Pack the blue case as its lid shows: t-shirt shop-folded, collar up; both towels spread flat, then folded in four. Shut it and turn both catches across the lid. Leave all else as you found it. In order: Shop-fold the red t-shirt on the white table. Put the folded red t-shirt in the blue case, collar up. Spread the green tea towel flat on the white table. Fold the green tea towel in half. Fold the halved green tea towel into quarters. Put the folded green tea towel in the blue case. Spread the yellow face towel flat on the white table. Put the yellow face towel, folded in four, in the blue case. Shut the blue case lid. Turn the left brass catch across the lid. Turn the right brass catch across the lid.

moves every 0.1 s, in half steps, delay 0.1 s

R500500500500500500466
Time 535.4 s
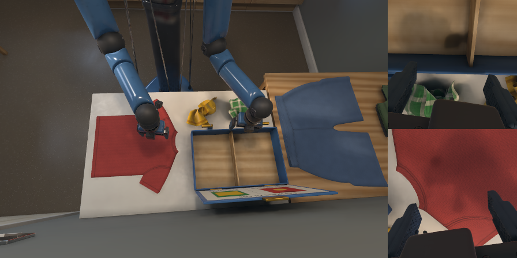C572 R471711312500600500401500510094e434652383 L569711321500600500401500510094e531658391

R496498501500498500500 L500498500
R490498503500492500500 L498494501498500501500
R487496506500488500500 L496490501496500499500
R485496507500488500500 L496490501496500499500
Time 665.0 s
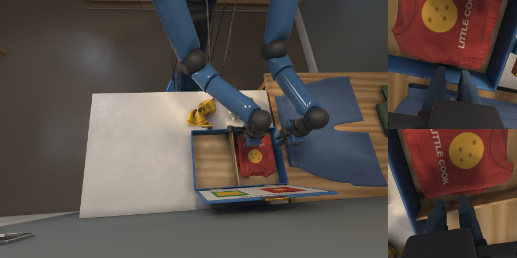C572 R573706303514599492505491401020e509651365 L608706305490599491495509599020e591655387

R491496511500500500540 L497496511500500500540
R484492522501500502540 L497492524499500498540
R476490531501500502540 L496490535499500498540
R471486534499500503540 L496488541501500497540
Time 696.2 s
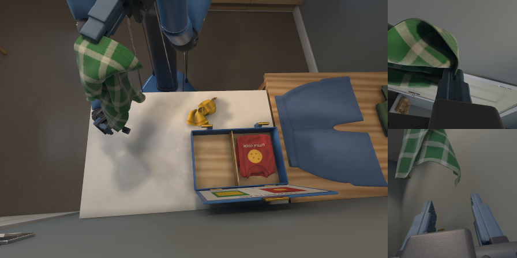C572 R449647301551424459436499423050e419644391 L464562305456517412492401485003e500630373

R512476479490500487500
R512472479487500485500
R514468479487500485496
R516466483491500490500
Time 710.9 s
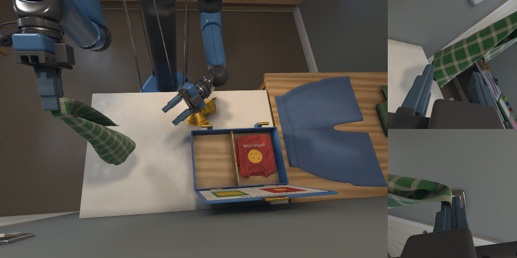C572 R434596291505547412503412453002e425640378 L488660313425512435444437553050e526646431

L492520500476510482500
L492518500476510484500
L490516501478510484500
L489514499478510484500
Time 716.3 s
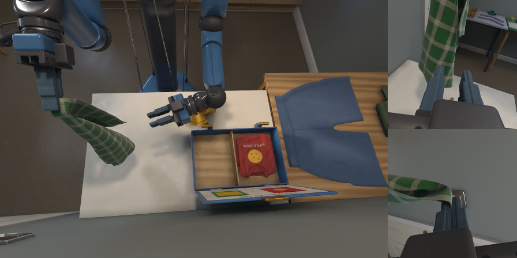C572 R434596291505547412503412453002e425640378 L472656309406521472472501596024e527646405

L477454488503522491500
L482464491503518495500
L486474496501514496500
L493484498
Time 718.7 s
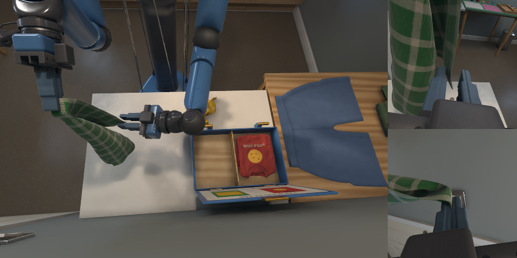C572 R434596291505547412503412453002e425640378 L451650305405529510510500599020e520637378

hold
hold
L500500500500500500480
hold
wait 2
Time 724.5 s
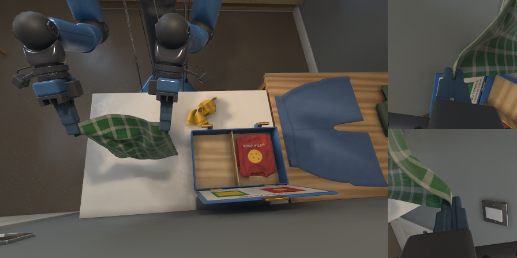C572 R432624287518561423504421439002e420644389 L488624290491561421496579561002e516642391

hold
hold
hold
hold
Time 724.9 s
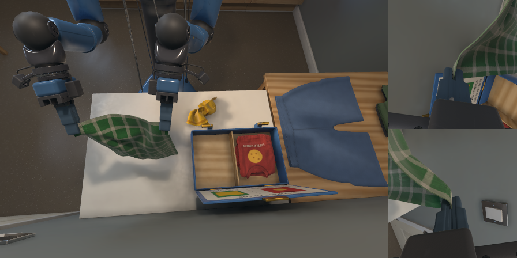C572 R432624287518561423504421439002e420644389 L488624290491561421496579561002e516642391

hold
hold
hold
hold
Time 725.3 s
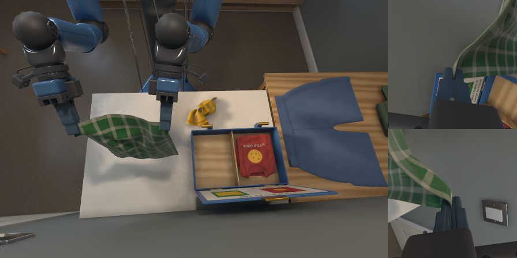C572 R432624287518561423504421439002e420644389 L488624290491561421496579561002e516642391

R499498490 L503500489
R499498475 L504500474
R498498461499502503500 L506498460497500499500
R497500451 L510500451497498499500
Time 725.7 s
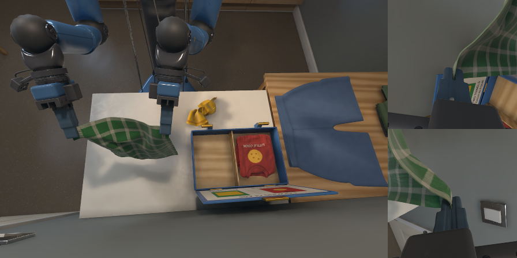C572 R432623283518561423504421439002e420643387 L489624287491561421496579561002e515641389

R497500444496502501500 L510498445497498499500
R496498440496502501500 L509498443497498497500
R496498440496502501500 L511498440495496497500
R496496440496504501500 L511496440
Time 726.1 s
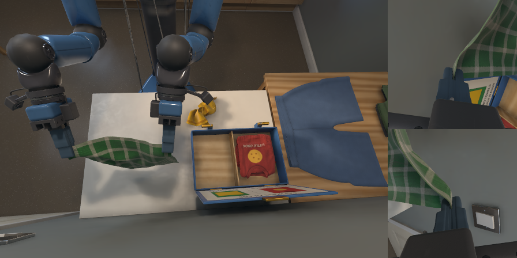C572 R432623270516559421504420441002e420640379 L491624274493559420497580560002e515638382

R497498444 L511496446497498499500
R499498450497502503500 L510498451497498497500
R498498461 L506498460
R499498471 L504498472
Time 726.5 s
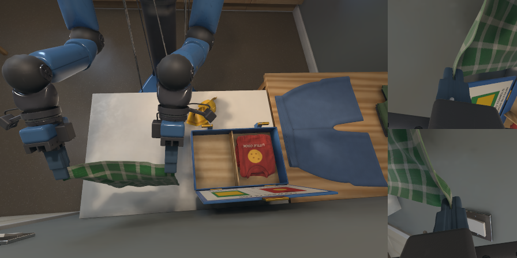C572 R431623258514558419504418442002e421637371 L493623262496558419497581558002e514634374

R498496486 L502498487498500501500
R499498498
hold
L501498502
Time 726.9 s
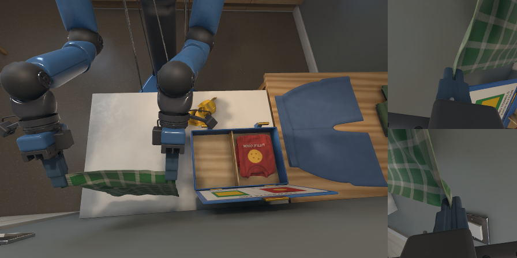C572 R431623255514557419504418442002e421635368 L493623259496557418497582557002e514633372

hold
hold
hold
R498502501 L500504500
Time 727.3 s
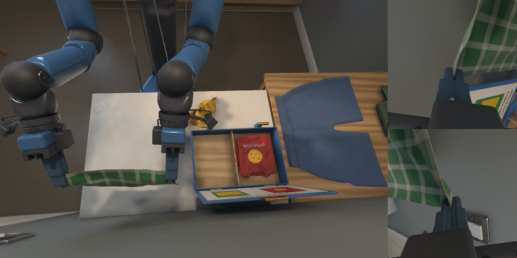C572 R431623256514557419504418442002e421635369 L493623259496557418497582557002e514633372

R498514501e501516502 L501514502e500516500
R501532502e501534502 L501532502e500534500
R501546502e501544504 L500544500e501544502
R499550498e500544506 L500550500e499544504
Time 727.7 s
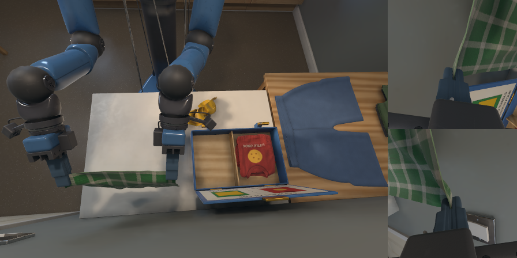C572 R431628256514557419504418443002e421639369 L493628259496557418497582557002e514636372

R499546498e501542504 L500546500e499542504
R500540500e501542502 L500540500e500540500
R501530502e501538497 L500530500e499538496
R501514502e500528494 L501514502e498526494
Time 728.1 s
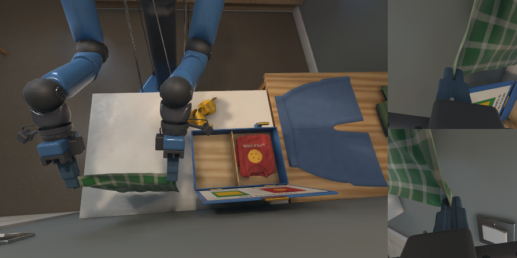C572 R431638255514557419504418442002e421648369 L493638259496557418497582557002e514646373

hold
hold
hold
hold
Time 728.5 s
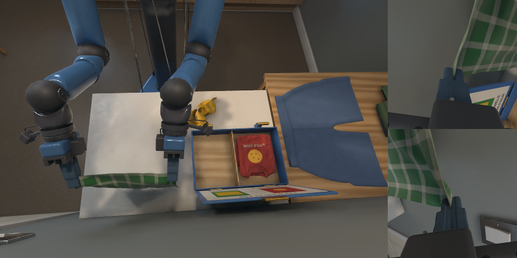C572 R431639255514557419504418443002e421651368 L494639259496557418497582557002e514649372

hold
hold
hold
hold
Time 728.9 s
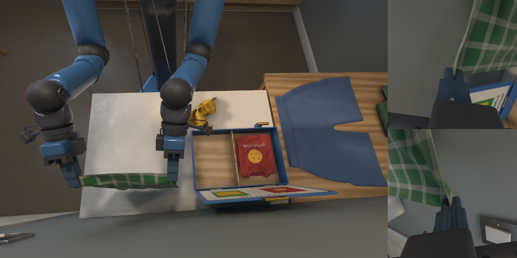C572 R431639256514557419504418443002e421651368 L494639259496557418497582557002e514649372

hold
hold
hold
hold
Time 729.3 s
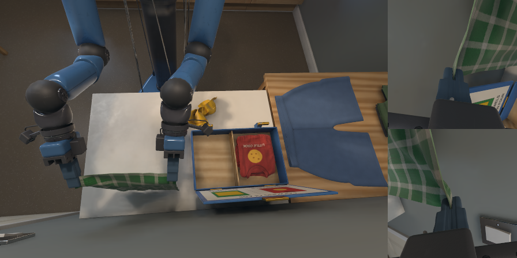C572 R431639256514557419504418443002e421651368 L494639259496557418497582557002e514649372

hold
hold
hold
hold
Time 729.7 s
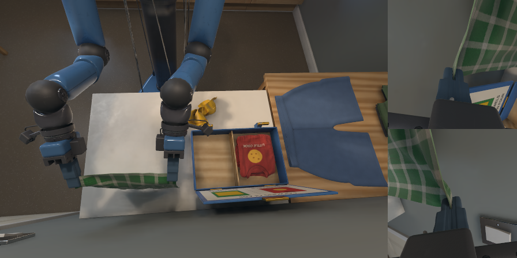C572 R431639256514557419504418442002e421651368 L494639259496557418497582557002e514649372

hold
R500510506500502500500 L498510507499498498500
R498520515 L498520513
R498526520499502503500 L500526519499498498500
R496528522499502503500 L499528523499498498500
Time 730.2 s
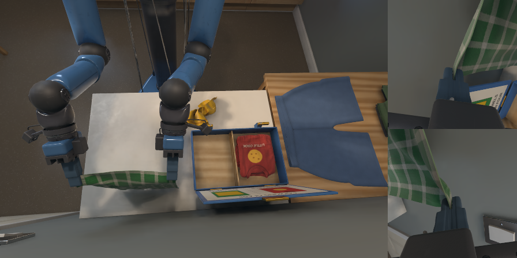C572 R431642257513558419503418442002e421653371 L493642261497557418497582557002e514650374

R498534526499502503500 L498532526499496498500
R499538530499502503500 L498538528499496498500
R497542532 L499542532
R497544537500502500500 L499544536
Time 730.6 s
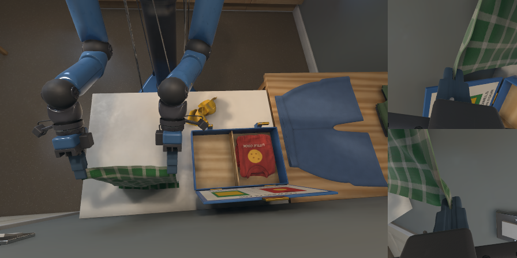C572 R430649262510557418504418443002e421656379 L493649266500557418497582557002e515654381

R498546540 L498546540
R499548542 L497548543
R498552547 L498550547
R497554549 L497554549
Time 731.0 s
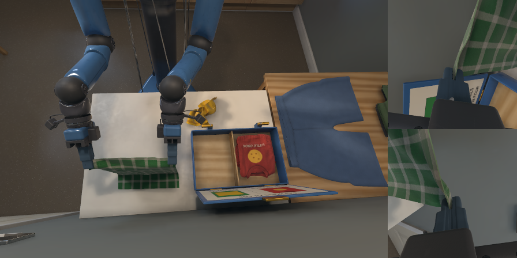C572 R429659271510557418503418443002e421660391 L493659275500557418497582557002e517658391

R498556553 L496556554
R498556555 L498556555
R497558558502500499500 L497560558502500499500
R497560558 L495560558
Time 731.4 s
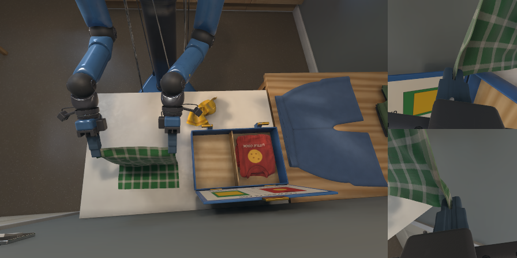C572 R429672282510557418503418443002e420663406 L492672286500557418497582557002e521662405

R496562560504500501500 L496560560504500501500
R496562562507500502500 L496562562506500500500
R496562562507500502500 L496562562504500501500
R497562564506500500500 L497562564504500501500
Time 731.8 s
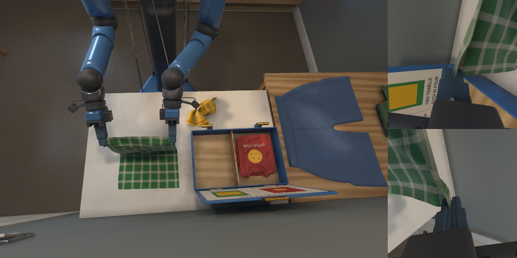C572 R428685296509559420503420441002e419663421 L491685299500560420497580560002e526663417

R496562566506498500500 L497560564506500500500
R496560566506498500500 L495560564506500500500
R497558564506500500500 L495558564506500500500
R497556564509500501500 L497558566509500501500
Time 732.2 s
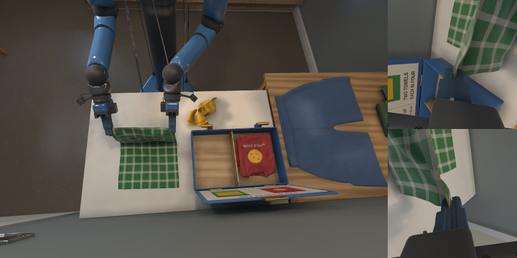C572 R427699310510563423504422437002e419661435 L490698313500563422496578563002e532663427

R497554564509500501500 L497556564511500501500
R497552564509500501500 L497554564511500501500
R496550562511500501500 L496550562509502501500
R496548560510500499500 L496546560508502500500
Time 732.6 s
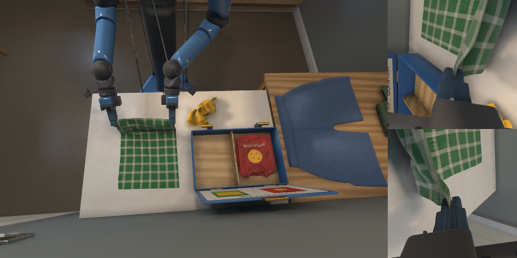C572 R427711324509568427504426432002e418658446 L489711328500568427496573568002e538662434

R495544558508500500500 L495544558508500500500
R496540556509500501500 L496540556509500501500
R498538553511500501500 L498538553511500501500
R497534551511502501500 L497534551513500500500
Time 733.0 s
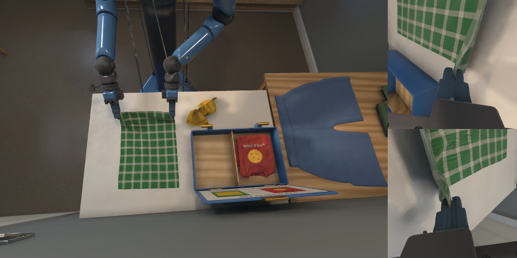C572 R426721337509573432504431428002e419654453 L489721341499572431496569572002e544660436

R496530547511502503500 L498532549513498500500
R497526543511500503500 L499528544512498498500
R498524540511500501500 L497524539510500499500
R497522537509500501500 L496520535508500500500
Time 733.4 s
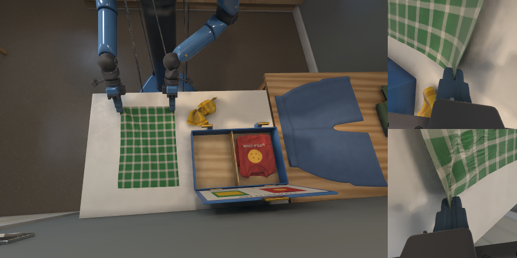C572 R425728347508578438505437422002e418652458 L488728351500578437495563578002e548659436

R497518530507500502500 L497518532508500500500
R498514526506502500500 L500514527508500500500
R498508515 L500508515
hold
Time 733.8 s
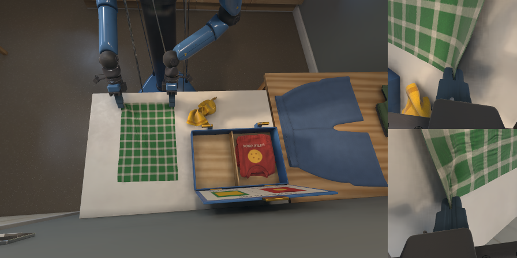C572 R424732354507581442504442419002e418650461 L488732358500581442495558581002e550659435

hold
hold
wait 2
L498498501
hold
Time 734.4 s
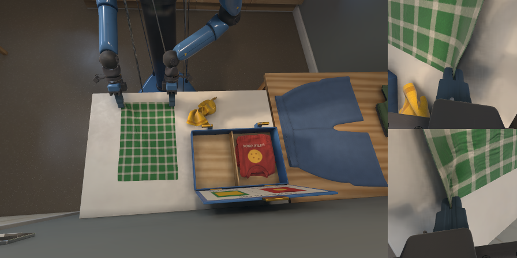C572 R424732355507582443504442418002e418650461 L488732359500582442495558582002e550659435

hold
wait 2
R501500502503500501516 L501500502502498499516
R499500504505500503500 L499500504506498498500
R500500506509502503500 L498500507510498499500
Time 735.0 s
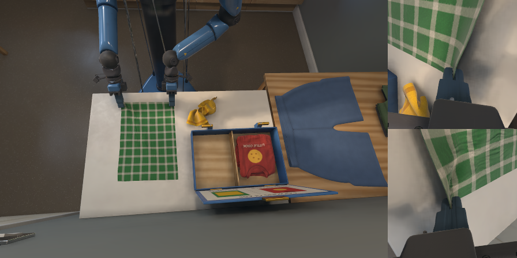C572 R424732355506582443504443418002e417650461 L488732359501582443495557582002e550659435

R500500508509502503500 L499500509510498499500
R500500506508502504500 L500500506508498498500
R500500506508502504500 L500500506508500498500
R500500506511500503500 L500502506512500498500
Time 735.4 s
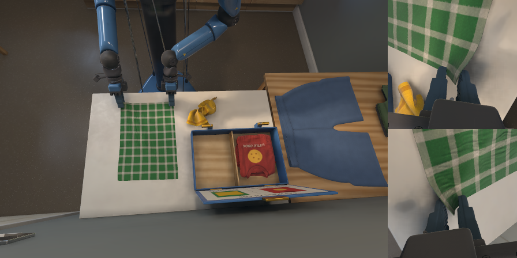C572 R424732357503585448505448415018e414650460 L487732360503585448495552585018e549659434

R499502511517500501500 L500502508515500502500
R499504517523500501500 L498504515521500502500
R499504523528500502500 L499506523528500502500
R499504530530500501500 L497504530530500501500
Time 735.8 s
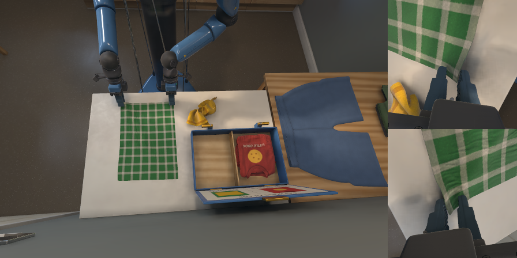C572 R424733359502591459505459409018e414652458 L487733363503591459495541591018e547660435

R497500532530500501500 L498500534530500501500
R497488524519500500500 L500486525520500502500
R500476513508500500500 L500474513509500501500
R500470508 L500470506
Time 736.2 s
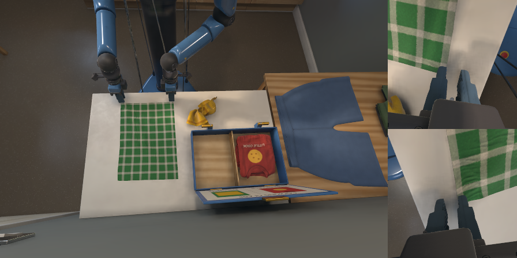C572 R424732365501597477505477403018e415653455 L487732369501597477494523597018e544660435

R500470500503500501500 L500470500502498499500
R500472487 L500472487
R502474472500500500500 L500474473
R503470461 L501470462
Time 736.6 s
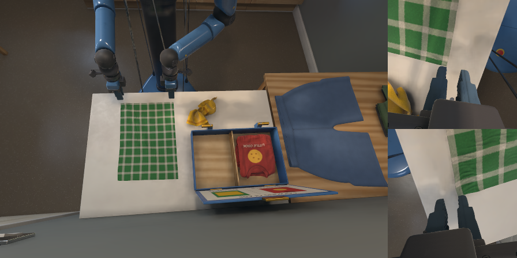C572 R424726365501598479506479402018e415653455 L487725369501598479494521598018e544660435

R505464455498500501500 L502464453497500499500
R504460446 L502460447
R504456438497500499500 L502456439497500499500
R506454431497500499500 L501454430
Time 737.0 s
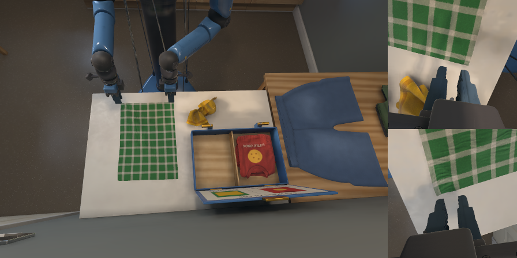C572 R425718355501598478506478403018e416657448 L487718359502598478494522597018e538662432

R507456422 L503454424498500501500
R507460416498500501500 L505460417498500501500
R506464412 L506464410
R507468410504500501500 L505468408502502499500
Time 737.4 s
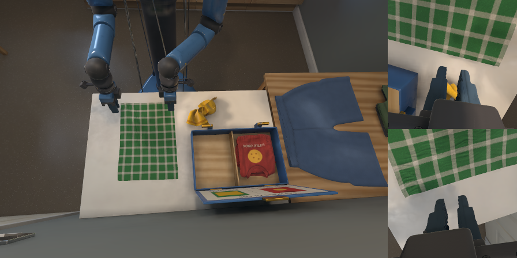C572 R426708339501597476505476403018e418662431 L488708342501597477494523597018e529663423

R506470406508502500500 L504472406506502500500
R506472404508502500500 L506474404508502500500
R508474403508502500500 L507474401508502500500
R508478405508502500500 L507476401508500500500
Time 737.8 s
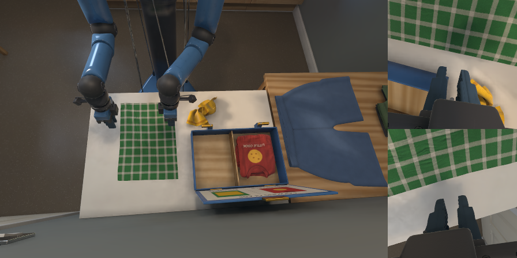C572 R427702318501598481505481402018e420663407 L489702322501598481495519598018e520662404

R509480407509502501500 L506478404508500500500
R507482410507502502500 L505480408506502500500
R508482412506500500500 L506484412506502500500
R506486419506500500500 L505486417506502500500
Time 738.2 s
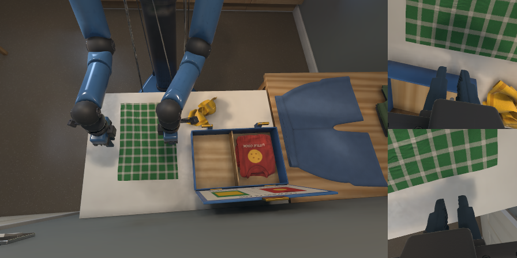C572 R429698297500599488503488401018e422658382 L490697300501599488496512599018e515654382

R506490425506502500500 L505488423504500501500
R504494434 L504492432504500501500
R505494442502500499500 L504496440504500501500
R504496453504500499500 L503496451
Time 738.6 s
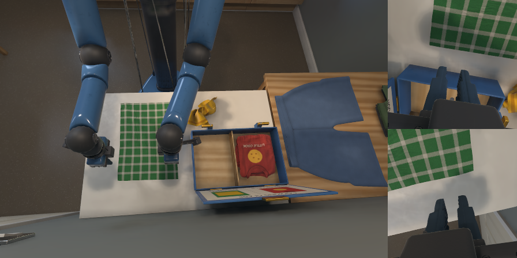C572 R430696280500600492502492400018e424648364 L491695283501600493497507600018e512643364

R503496461 L503496461502502499500
R502498480 L502498479
hold
hold
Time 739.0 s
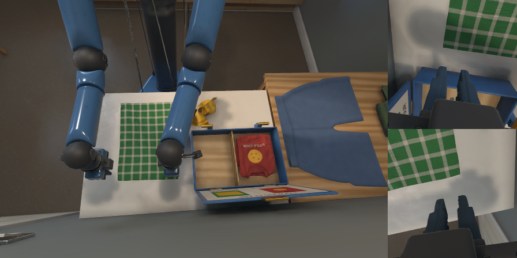C572 R431695272501600494502494400018e424642355 L492695274501600495498505600018e511634355

R501498502
hold
hold
R499500498
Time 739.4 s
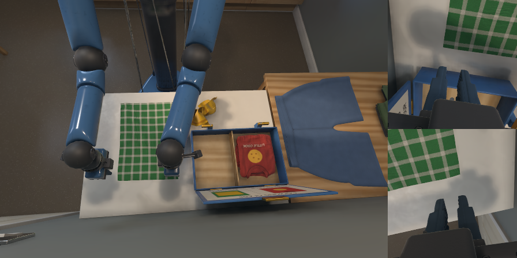C572 R431695272501600494502494400018e424642355 L492695274501600495498506600018e511634355

R499502498
hold
hold
hold
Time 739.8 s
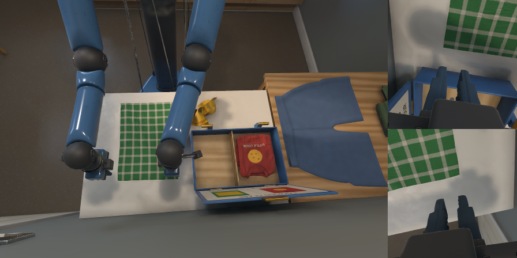C572 R431696272501600494502494400018e424642355 L492695274501600495498505600018e511635355

R500502500 L500502500
R500512500e501512497 L500512500e500512500
R500524500e501528497 L500526500e500528500
R501538502e502538499 L500538500e500540500
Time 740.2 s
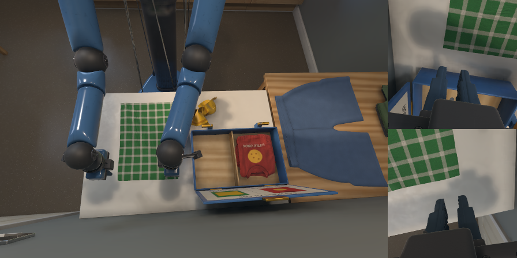C572 R431698272501600494502494400018e424642355 L492697274501600494498506600018e511635355

R500548500e502540499 L500546500e500540500
R500550500e502540499 L500550500e500540500
R500542500e502540499 L500546500e500540500
R501538502e502540499 L500538500e500540500
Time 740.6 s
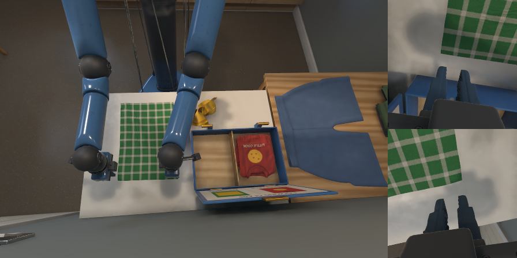C572 R431708272501600494502494400018e424651355 L492708274501600495498505600018e511644355

R501538502e502538499 L499536503e500540500
R500536500e501538497 L499534503e500540500
R500538500e501538497 L500538500e500540500
R500538500e500540500 L500540500e500540500
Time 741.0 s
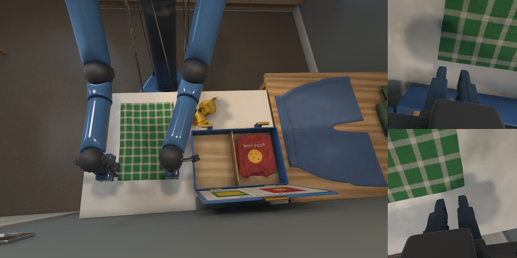C572 R431716272501600494502494400018e424660355 L492716274501600495498505600018e511653355

R500538500e500540500 L500538500e500540500
R500538500e502540499 L500538500e500540500
R501538502e502540499 L500538500e500540500
R501532502e502538499 L501532502e500540500
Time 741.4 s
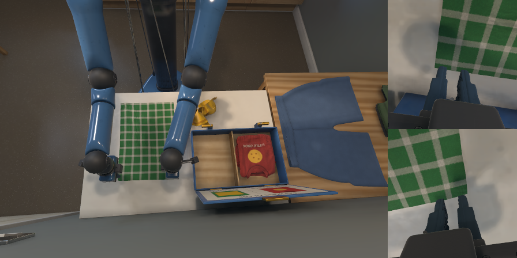C572 R431725272501600494502494400018e424669355 L492725274501600495498505600018e511662355

R500520500e501534497 L501520502e500536500
R500508500 L500508500
hold
hold
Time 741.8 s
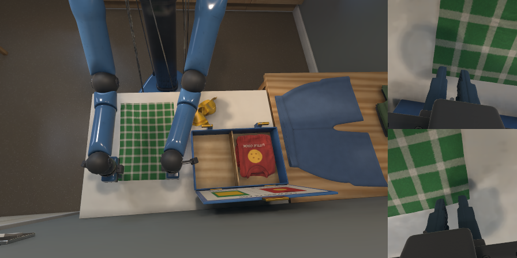C572 R431729271501600494502494400018e424675355 L492729274501600494498506600018e511669355

hold
hold
R499504498503500501512 L501504496503500501512
R499508496505500503500 L501510491504500501500
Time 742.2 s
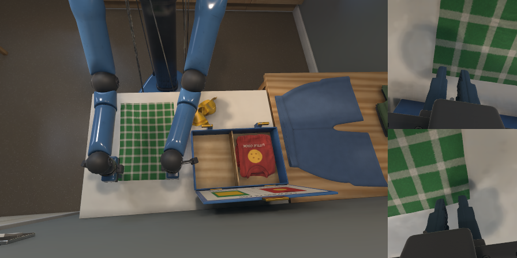C572 R431729272501600494502494400018e424675355 L492729274501600495498505600018e511668355

R500510494507500502500 L503514489506500500500
R501514496508500500500 L503516491506500500500
R499516498506500500500 L503516495504500501500
R500518500 L502518499
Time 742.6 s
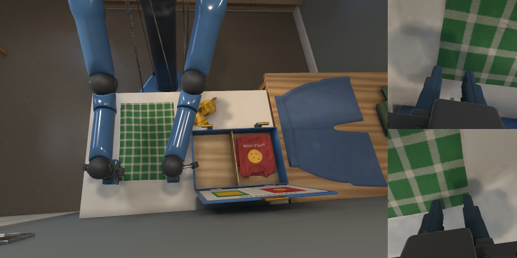C572 R431732270500600500502500400030e425672351 L493732272500600499498501600030e511662350

R500514500 L500514500
R500510500 L501510502
L500506500
R501502502
